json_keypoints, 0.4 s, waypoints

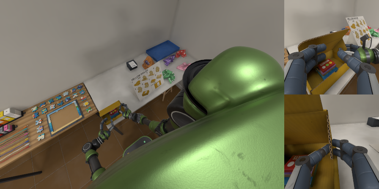R 533 -106 109, 99 0 -10, 0 -100 2, 0, tips 0 -7 144, 12 7 146, -12 7 145. L 433 57 200, 73 -68 -4, -68 -72 -17, 24, tips 0 21 145, 12 -20 147, -12 -20 147. Base. Camera 85 -40 1017, 41 -30 -86, -59 -80 0
{"right": {"points": [414.0, -106.2, 120.7, 533.4, -96.0, 108.5, 533.5, -115.9, 108.9], "thumb": [0.0, -6.9, 144.2], "index": [11.5, 7.0, 145.6], "middle": [-11.5, 7.3, 145.4]}, "left": {"points": [345.3, 138.1, 205.2, 418.3, 40.8, 196.5, 448.0, 72.3, 204.0], "thumb": [0.0, 21.3, 145.3], "index": [11.5, -19.7, 146.6], "middle": [-11.5, -19.5, 146.8]}, "base": [0.0, 0.0, 0.000]}

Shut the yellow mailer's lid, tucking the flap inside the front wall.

{"right": {"points": [414.3, -105.9, 120.1, 533.6, -95.4, 107.6, 533.8, -115.4, 108.1], "thumb": [0.0, 12.9, 132.3], "index": [11.5, -11.8, 136.3], "middle": [-11.5, -6.9, 138.5]}, "left": {"points": [380.0, 132.4, 281.6, 416.4, 26.5, 233.2, 454.5, 41.1, 249.8], "thumb": [0.0, 20.6, 145.2], "index": [11.5, -19.6, 146.3], "middle": [-11.5, -19.0, 146.9]}, "base": [-0.1, 0.0, 0.000]}
